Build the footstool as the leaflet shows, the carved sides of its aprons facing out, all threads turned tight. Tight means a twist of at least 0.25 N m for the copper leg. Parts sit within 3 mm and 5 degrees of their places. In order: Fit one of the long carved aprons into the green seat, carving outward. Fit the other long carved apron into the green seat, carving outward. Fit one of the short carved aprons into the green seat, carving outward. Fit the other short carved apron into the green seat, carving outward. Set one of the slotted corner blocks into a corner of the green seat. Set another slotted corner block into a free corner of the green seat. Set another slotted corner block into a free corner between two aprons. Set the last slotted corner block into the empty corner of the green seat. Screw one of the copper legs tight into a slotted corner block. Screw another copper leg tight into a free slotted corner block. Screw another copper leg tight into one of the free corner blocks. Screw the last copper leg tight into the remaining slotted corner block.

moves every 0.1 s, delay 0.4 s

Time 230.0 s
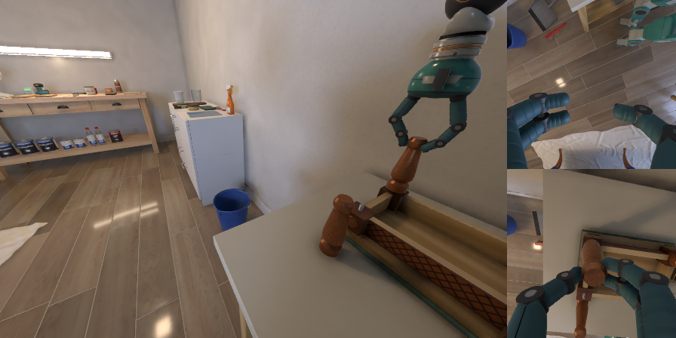C528 R585531337500600497565498424021t500482645i512521646m488519646e613473268 L425492290499600500504500400048t500533630i512468631m488468630e371447241 E500528

Rt500523490i500480493m500481493
R499500500499498500500t500508497i500493498m500493498
R500500500499490500500t500499500i500501500m500501500
R500501500499479501500t500498500i500502500m500502500
R500503500500463501500t500497500i500502500m500503500
R500505500500449502500t500496500i500503500m500503500e501499499
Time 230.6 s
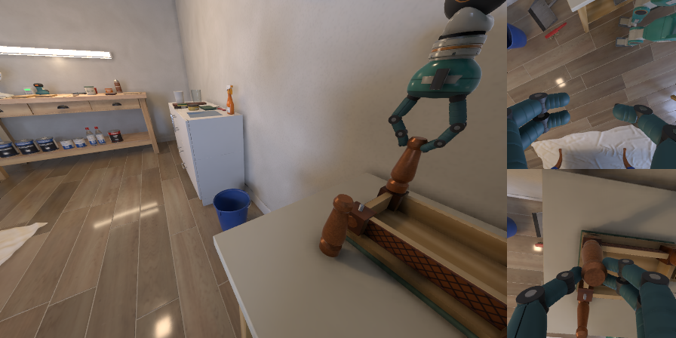C528 R585531337501600498565498424022t500482645i512522646m488520646e613473268 L425492290499600500504500400048t500533630i512468631m488468630e371447241 E500528

R501506500500443502500t500492500i500506500m500506500e501499500
R501506501500442502500i500504500e501500500
R501508500500441501500i500501500m500503500
R501506500500441501500
R501506499500442501500
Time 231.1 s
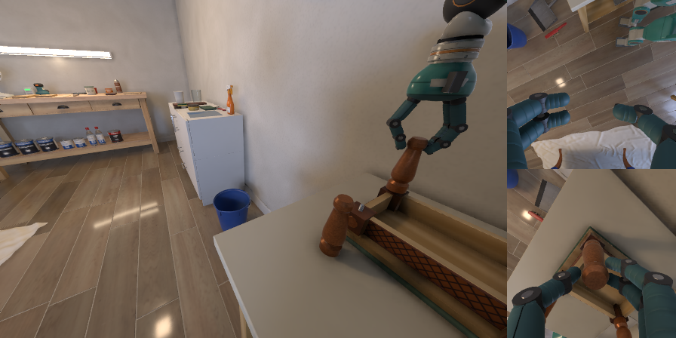C528 R585532337500600497597499477031t500477645i512526647m488524647e613473268 L425492290500600500504500400048t500533630i512468631m488468630e371447241 E500528

R501507500500442502500
R501507500499441501500e500501500
R500506500500441501500e500499500
R500506500500441501500e500500499
R501507499500442501500e500502499
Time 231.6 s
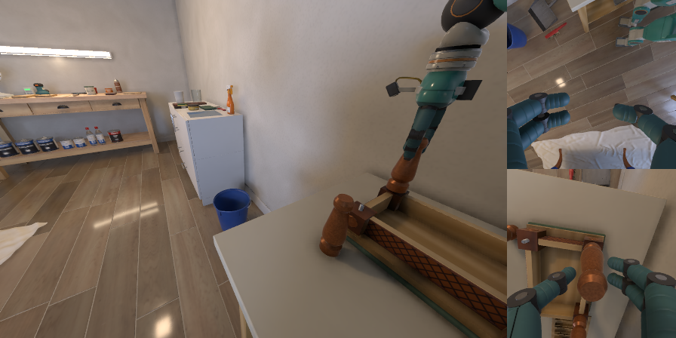C528 R585536337500600498566501575040t500471645i512528647m488528647e613474268 L425491290500600500504500400048t500533630i512468631m488468630e371447241 E500528

R501508499500442501500e501503499
R500507500500442501500e501502499
R500506500500441500500
R500505500500441500500
R501504500500442500500
